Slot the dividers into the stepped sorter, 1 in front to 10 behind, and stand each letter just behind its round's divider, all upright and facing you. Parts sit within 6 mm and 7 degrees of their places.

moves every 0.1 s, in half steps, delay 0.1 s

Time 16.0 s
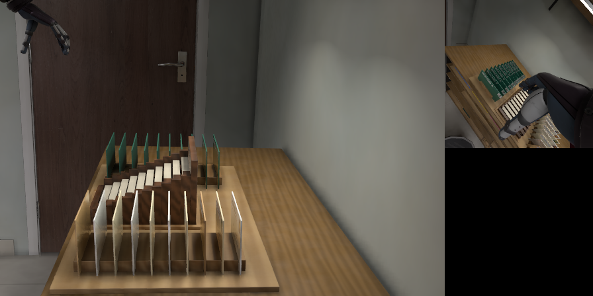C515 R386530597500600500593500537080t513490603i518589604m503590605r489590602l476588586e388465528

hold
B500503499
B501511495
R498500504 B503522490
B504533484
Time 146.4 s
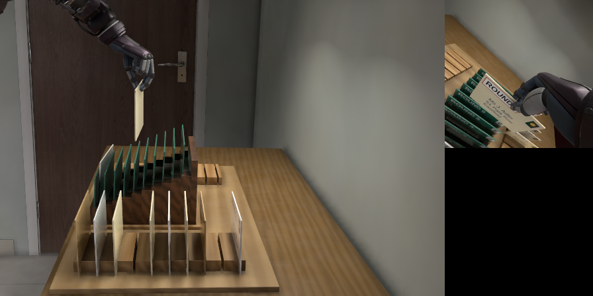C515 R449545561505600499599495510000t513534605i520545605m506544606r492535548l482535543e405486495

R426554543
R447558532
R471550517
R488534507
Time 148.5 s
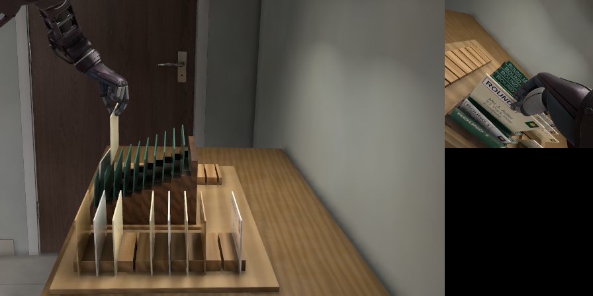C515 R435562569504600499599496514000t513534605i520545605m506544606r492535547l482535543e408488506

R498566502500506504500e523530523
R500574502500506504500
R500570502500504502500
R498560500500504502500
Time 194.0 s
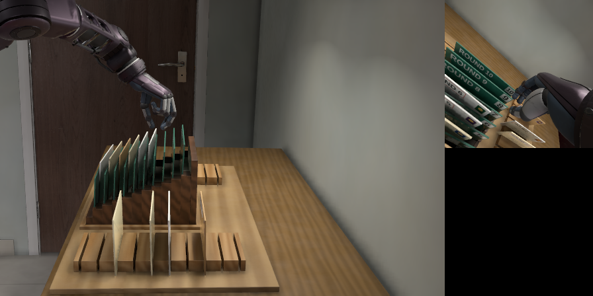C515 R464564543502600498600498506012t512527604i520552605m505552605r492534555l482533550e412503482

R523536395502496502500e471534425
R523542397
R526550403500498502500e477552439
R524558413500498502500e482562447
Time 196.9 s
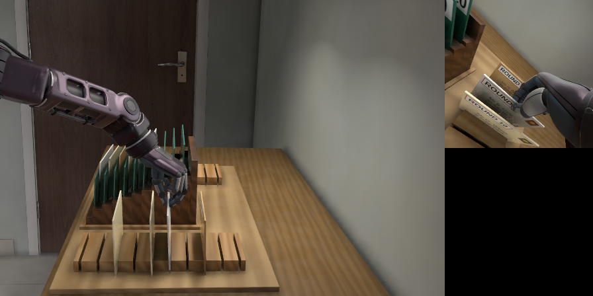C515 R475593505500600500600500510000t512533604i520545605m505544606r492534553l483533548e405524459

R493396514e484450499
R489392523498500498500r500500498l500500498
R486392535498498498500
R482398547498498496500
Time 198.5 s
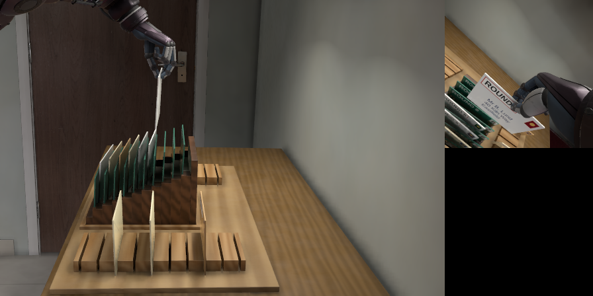C515 R464537559504600498599496511000t512533604i520545605m506544605r491534548l482534544e410492495

R493552558
R497544528
R496530510
R496516502
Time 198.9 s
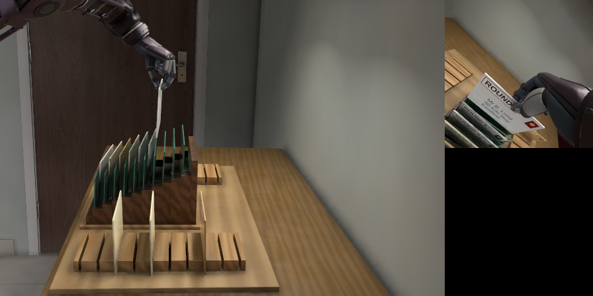C515 R463546572504600498599496511000t512533604i520545605m506544605r491534548l482534544e413494506

hold
hold
R498498500
hold
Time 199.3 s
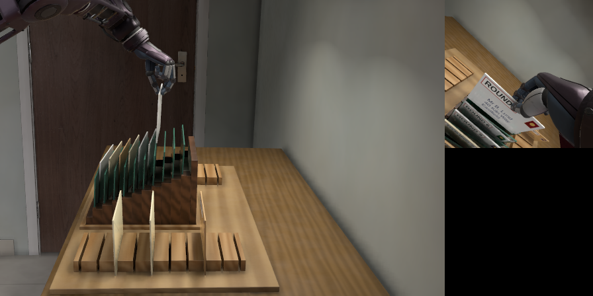C515 R462549572505600498599496511000t512533604i520545605m506544605r491534548l482534544e413495506

hold
R500502502500498496500
R500508500500496492500
R498514500
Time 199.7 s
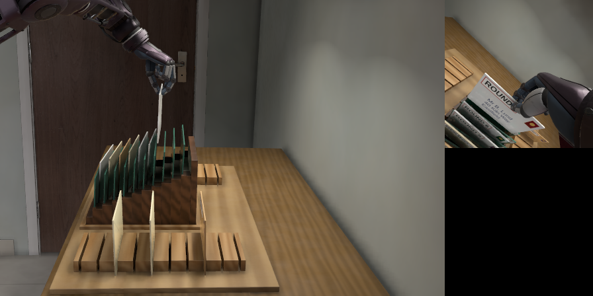C515 R463549572506600499599494512000t512533604i520545605m506544605r491534548l482534544e413495506

R498520500
R498534502500502500500
R498550502500504502500
R500566502500504502500i499496499m498492496r500501499l500501499
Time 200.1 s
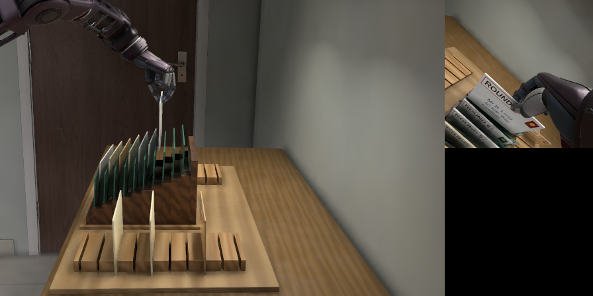C515 R463555571508600499599492512000t512533604i520545605m506544605r491534548l482534544e415497506

R500574502500506504500
R498572502
R498560502498504502500m499493497r500501500
R498542502498504502500e509518512
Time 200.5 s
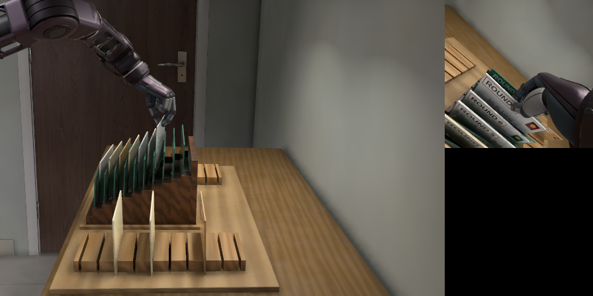C515 R463568572505600498599495509000t512533604i520545606m505543605r491535547l482535543e418504508

R498526500e504510508
Re500502502
R496504500
hold
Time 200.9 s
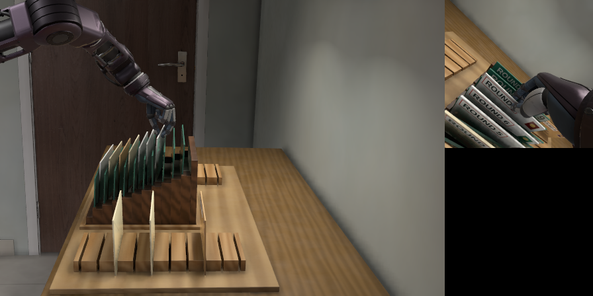C515 R463574571504600498600496507000t512533604i520545606m505544606r492536547l482535543e419506510

hold
R498498502
R500500502502498500500
R500500502504496502500
R500502502
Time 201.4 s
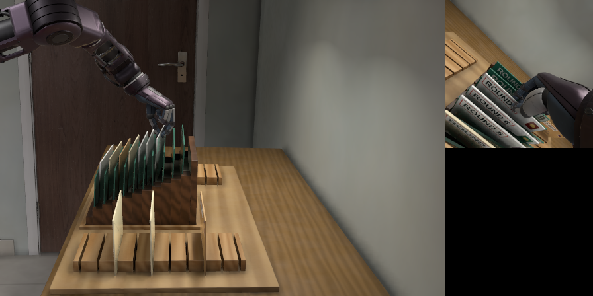C515 R463574572504600498600496508000t512533604i520545606m505544606r492536547l482535543e419507509

R500504502
R498506502t500506498i499498499m500497498
R498502502t501500500i500501500m500499500
Rt500498500i500502500m500502500
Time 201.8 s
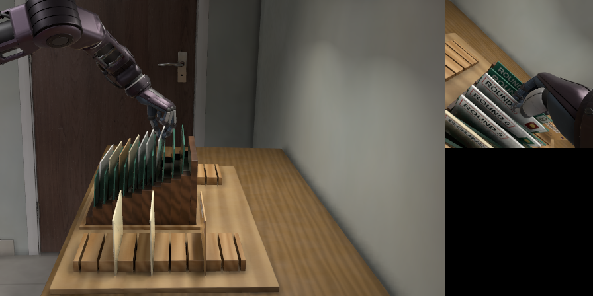C515 R463575572503600500600497509000t512533604i520545606m505544606r492536547l482535543e420508509

Rt500496500i500504500m500504500
hold
hold
Rt501500500i500502500m500503500r500500503l500499503
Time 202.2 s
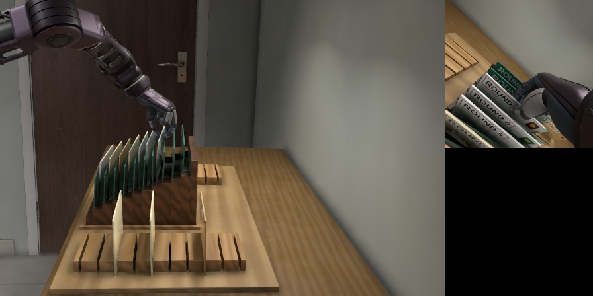C515 R463575572503600500600497509004t512530604i520548605m505546606r492536547l482535543e420508509

Ri500501500r500499503
Rm500502499r500498506l501498505
Rt500499500r500499503l500500503
Rr500500503
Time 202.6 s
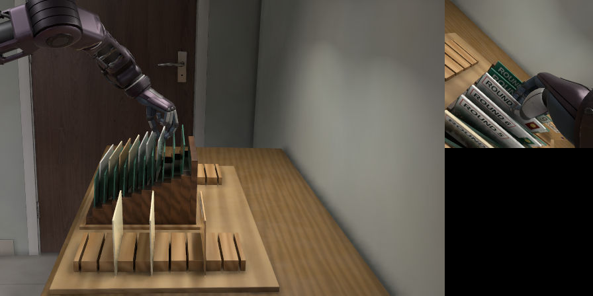C515 R463576572503600499600497509008t513529604i520550605m505550606r492535551l482534546e420508509

Rr500500502l500500501
Rl500500501
Rr500500502
R498496502l500500501
R498488502r500500501
R498476502
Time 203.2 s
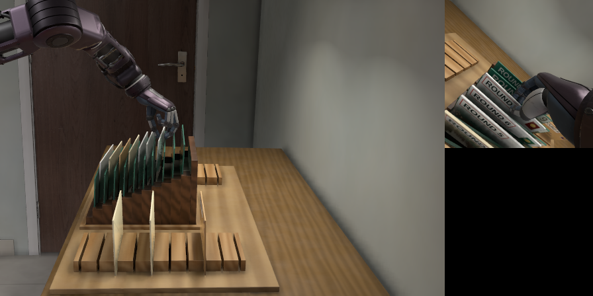C515 R463575572503600499600497509009t513528604i520550605m505550605r492534555l481534549e420508509

R498466500
R495454488
R491442468500498502500
R485444443t500498500i500502500m501502500
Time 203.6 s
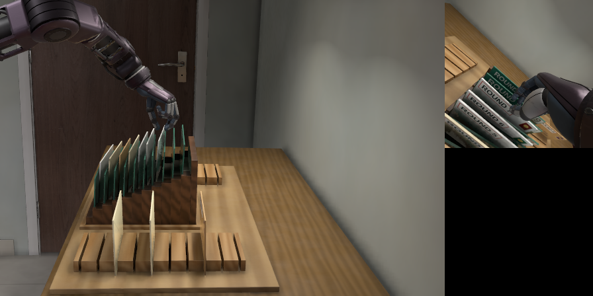C515 R463569571504600499600497509009t513528604i520550605m505550605r492534555l481534549e418504507

R482458417500500504500
R480480403
R477500397500500504500e468496403
R477514399
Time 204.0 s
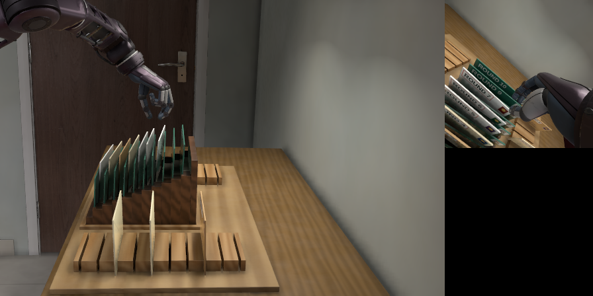C515 R460560555502600500600499510012t513527604i520552605m506552605r492534555l481534549e413500491

R478524401
R478532403
R478536403
R478538405
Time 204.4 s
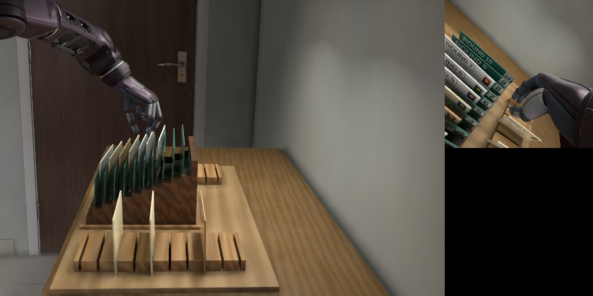C515 R457564537501600500600499510013t513527604i520552605m506552605r492534555l481534549e406503471

R476542405e452558416
R478548411e450570420
R480556413e447574428
R483560429
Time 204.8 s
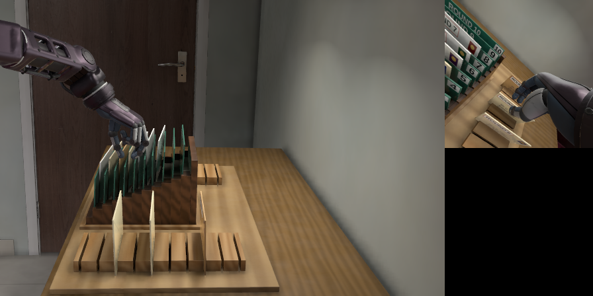C515 R452573516500600500600499510013t513527604i520552605m506552605r492534555l481534549e396514453

R488562450
R493554474e485538483
R498540490e496532492
R498522498e500520498
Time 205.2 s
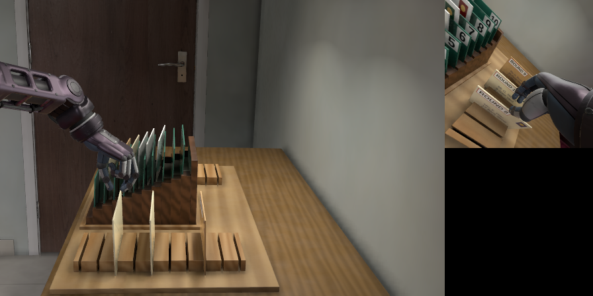C515 R449586502500600500600500510013t513527604i520552605m506552605r492534555l481534549e389525445

Re500508500
hold
hold
hold
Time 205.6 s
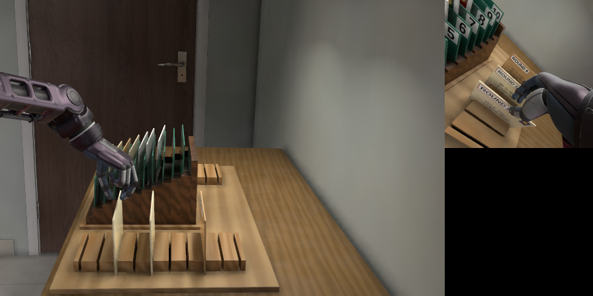C515 R449589502500600500600500510013t513527604i520552605m506552605r492534555l481534549e389527445

R500508504
R500516504
R498524502
R498528502t500504500i500494500m500495500l501499501
R498522502
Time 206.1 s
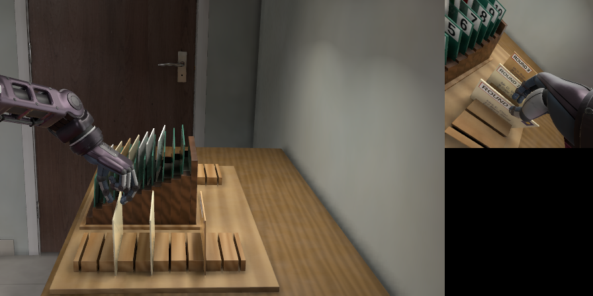C515 R449592502500600500600500510013t513527604i520552605m506552605r492534555l481534549e390528445

R500514502i500494499
Rt500503500i500494499m500495500
Rt500503500i500495500m500495500
Rt500503500m500495500
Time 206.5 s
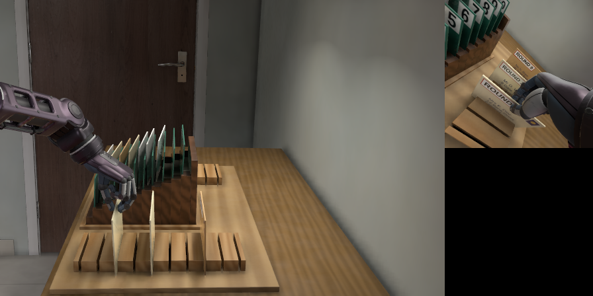C515 R449596502500600500600500510003t513530604i520545605m506547605r492534555l482533550e391530446

Rt500503499i499499499m499500499
R498500502t501508497i498498498m499499498r500500498l500500498
R498498502t501512495i498496497m499497497
R498488502m500496498r500500497l501500498
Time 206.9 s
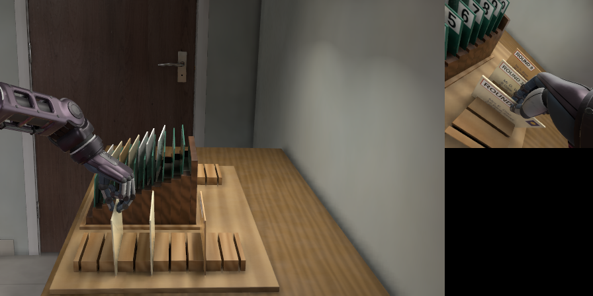C515 R449596502500600500600500510000t513531604i520544605m505545605r492534555l482533550e391530446

R498474502i499493498m500495498l501500498
R498454504t501509497r500500498
R500432508i498493497r500500498l500500498
R503412520t501510497r500500498l500500498
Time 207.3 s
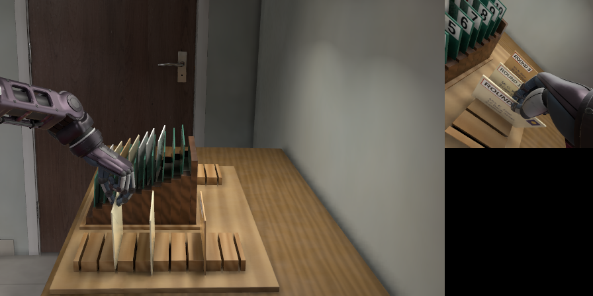C515 R449591502500600500600500510000t513533603i520544605m506544605r492534552l483533547e390528445

R503402532
R506400546i499495498r500500498l500501498e519446525
R508402554e526440535
R513404559
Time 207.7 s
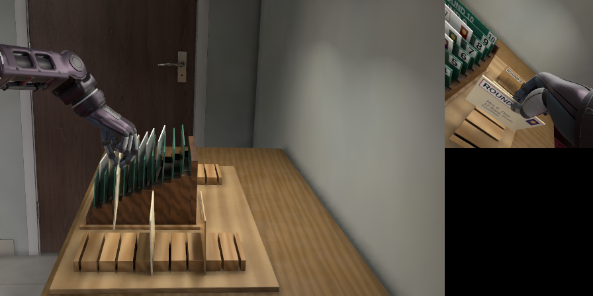C515 R450572508500600500600500510000t512533604i519544605m506544605r492534550l482533545e391520448

R513410565498500498500r500501498l500501499
R515414571498498496500e529434559
R517420577498498496500e523426567
R520426583500498496500e523432575
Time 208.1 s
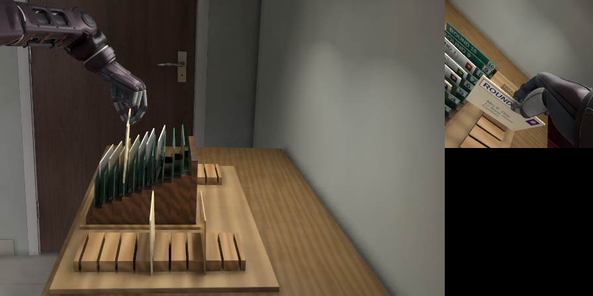C515 R452555519501600499600499510000t512533604i519544605m506545605r492534548l482534544e398507458

R522436589500498496500e522434583
R526446595500498496500r499501499l500501499e524446589
R528456599500500496500e526462593
R529470601e530478597
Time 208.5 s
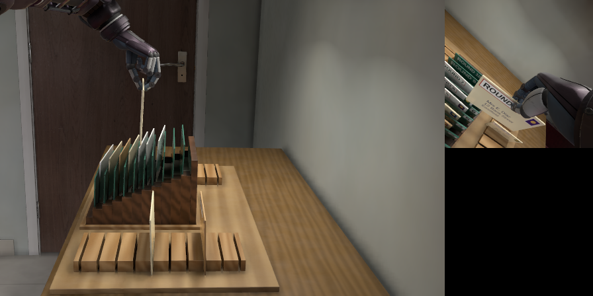C515 R457541536504600498599497511000t512533604i519544605m506545605r492535548l482535543e403493476

R531482605500500498500
R531500607
R529518603
R520538581
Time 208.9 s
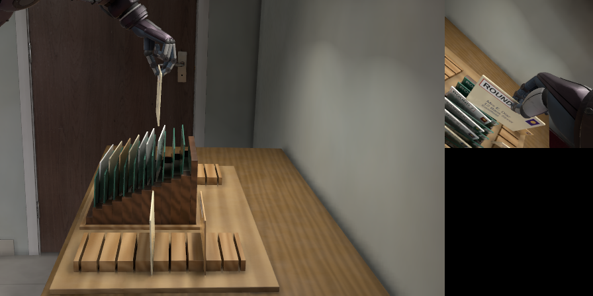C515 R464535557504600498599496511000t512533604i519544605m506545605r491536547l482535542e409491496

R513548555
R505542528
R500530510
R498516500
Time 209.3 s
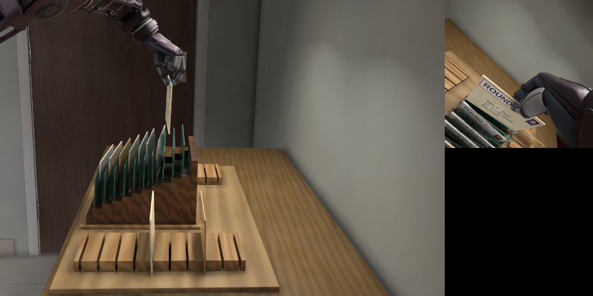C515 R468544572505600498599496511000t512533604i519544605m506545605r491536547l482535542e414495509

hold
hold
hold
R498504502500506496500
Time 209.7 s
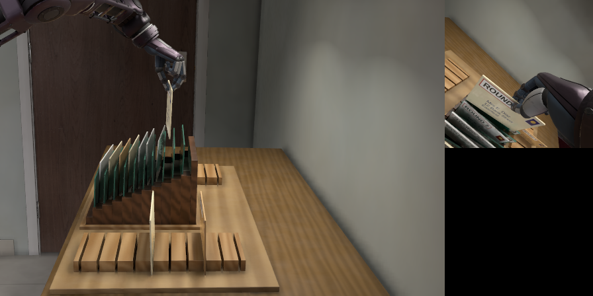C515 R468546572505600498599495511000t512533604i519544605m506545605r491536547l482535542e414496508

R500510502502510494500
R498514502502510496500
R498520502500506498500
R498536500498504500500
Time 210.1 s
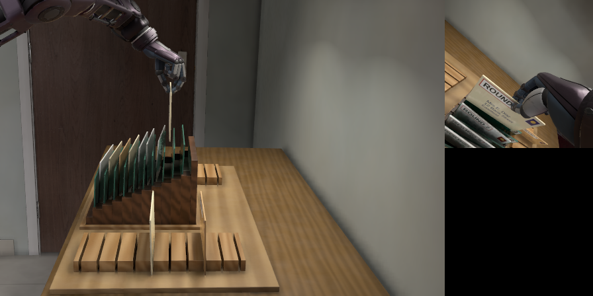C515 R468548572507600499600493506000t512533604i519544605m506545605r491536547l482535542e414496509

R498552500498504502500
R498566502500504504500e513524511
R500572502500506504500
R498570502
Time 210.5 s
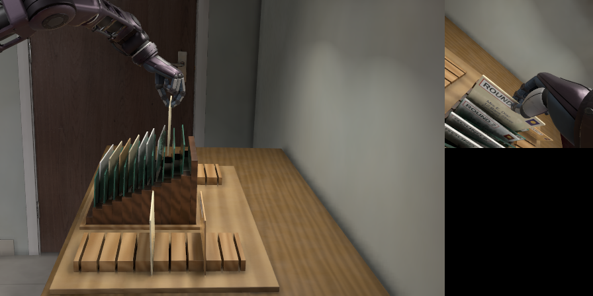C515 R468556572506600498600494503000t512533604i519544605m506545605r491536547l482535542e416500511

R498562500500504502500
R498542500500504502500
R498526502
R498510502
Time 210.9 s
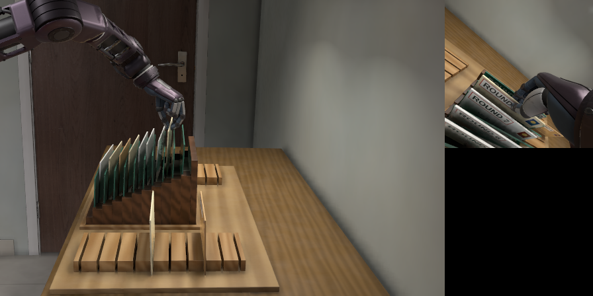C515 R469571572504600498600496500000t512533604i520544605m506545605r491536547l482535542e419506513

hold
hold
hold
R498500502500502502500
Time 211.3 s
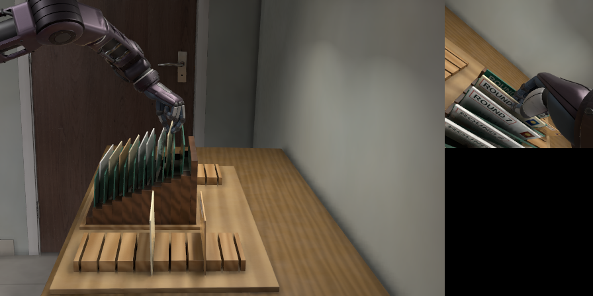C515 R469572572504600498600496500000t512533604i520544605m506545605r491536547l482535542e419507513

R500504502
R500506502500502502500
R498504500t501507497i499495498m499496498
R498502500t500502499i500498499m500499499
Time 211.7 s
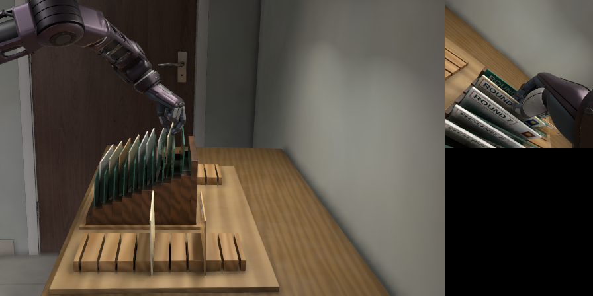C515 R469573572502600498600498498000t512533604i519544605m506545605r491536547l482535542e420507514

Rt500499500i500501500m500501500
Rt500497500i500504500m500503500
Ri500503500m500503500
Ri500502500
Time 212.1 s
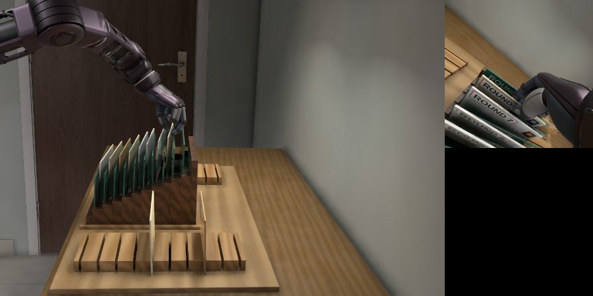C515 R469573572502600498600498498002t512531604i520545605m506546605r491536547l482535542e420507514

Rt500501500i500503500m500502500
Rt500501500
hold
Rt500499500m500501500r500500503l500499503
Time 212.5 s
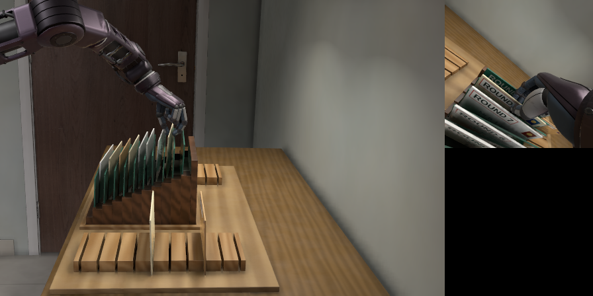C515 R469574572502600498600498498005t512530604i520549605m505549605r491536547l482535542e420508514

Rr500499503
Rt500499501r500498506l501498505
Rt500499501r500500504l500499502
R498490502r500500503l501498503
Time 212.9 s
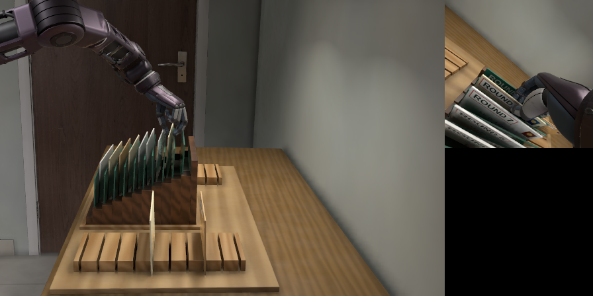C515 R469574572502600498600498498007t512530604i520549605m505550605r491534550l482534546e420508514

R496482502r500500502l501499502
R496470502r500499502l501499502
R498462498r500500502
R505450480l500500501
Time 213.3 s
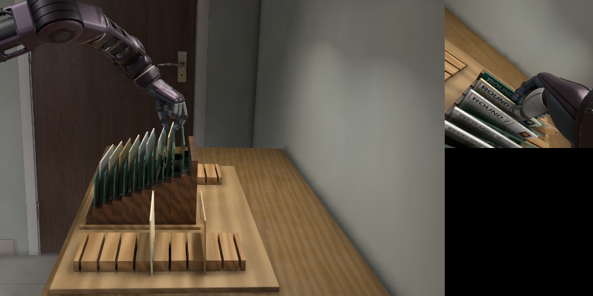C515 R469569572502600498600498498008t512529605i520549605m505550605r491534554l482532549e419506513

R514442457t500498500i500502501m500502501r500500501
R523452431
R528470411i500502500m500502500
R532494402
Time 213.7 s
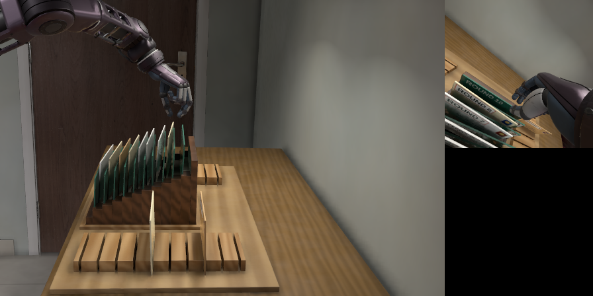C515 R472560564502600498600498498010t512528605i520551606m505551605r491534555l482532550e417502506

R532510402e491508428
R532522402
R532530404
R530536407
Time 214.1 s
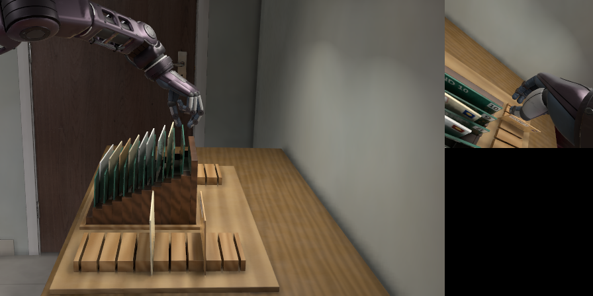C515 R480562541502600498600498498012t512527605i520552605m506552605r491534556l482532550e415503490

R530540409500498500500
R530544411500494500500
R528548413500492502500
R526554417502490502500
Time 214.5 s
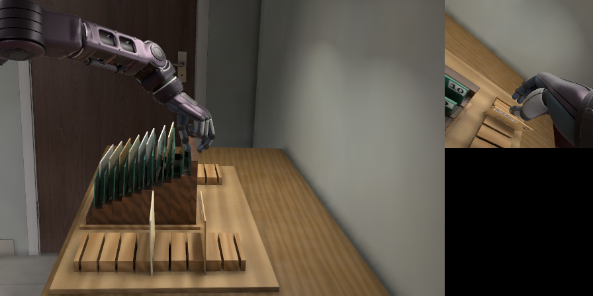C515 R486570524502600498600498500012t512527605i520552605m506552605r491534556l482532550e414511478

R523560425502488502500
R517564443500490502500e499538480
R510558463500494500500
R503544486500496500500
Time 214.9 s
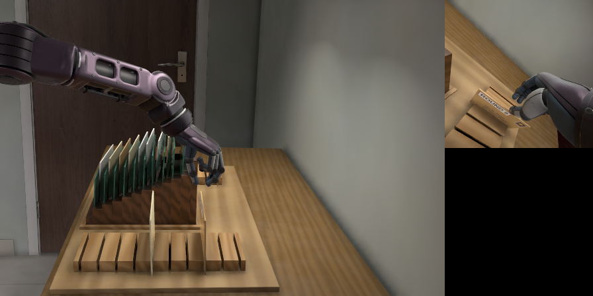C515 R491582508500600500600500508012t512527605i520552605m506552605r491534556l482532550e413520471

R500530496
R498514502
hold
hold
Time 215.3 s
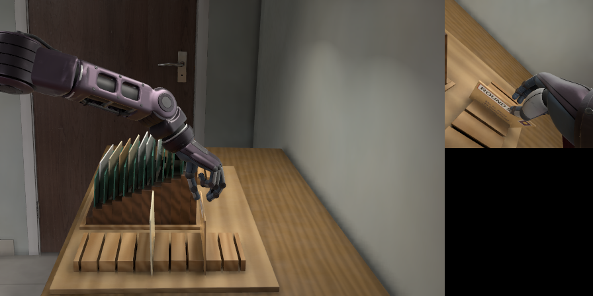C515 R492590506500600500600500510012t512527605i520552605m506552605r491534556l482532550e414524471

hold
hold
hold
R498496502
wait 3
R496506502
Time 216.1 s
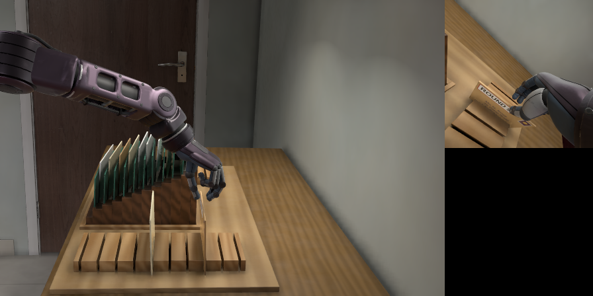C515 R492589506500600500600500510012t512527605i520552605m506552605r491534556l482532550e414523471

R496516504e500518496
R496526502e502526496
R498528500t501506500i500496500m500496500e500524496
R498520500
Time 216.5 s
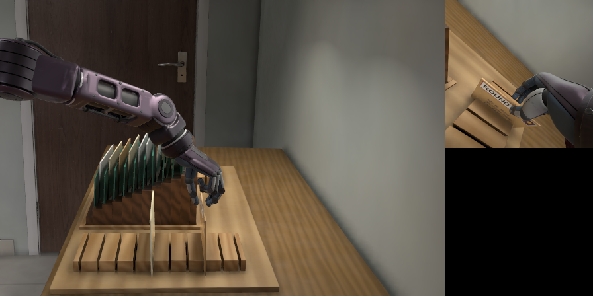C515 R491593506499600500600501510012t512527605i520552605m506552605r491534556l482532550e414526470

R498512502t500506500i500496500m500495500
Rt500506500i500495500m500495500
Rm500495500
Rt500501500i500495500m499500500
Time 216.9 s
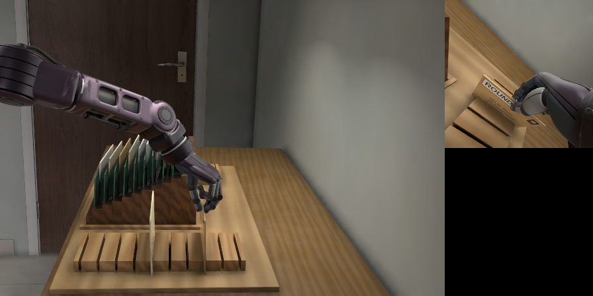C515 R491596506500600500600500510001t512533605i520547606m506546605r491534556l482532550e414528471

Rt501506498i500498499m499498499
Rt501511496i499497498m499496498r500500498l500501499
Rt502516494i498495497m500494497l501500498
R498490502r500500497
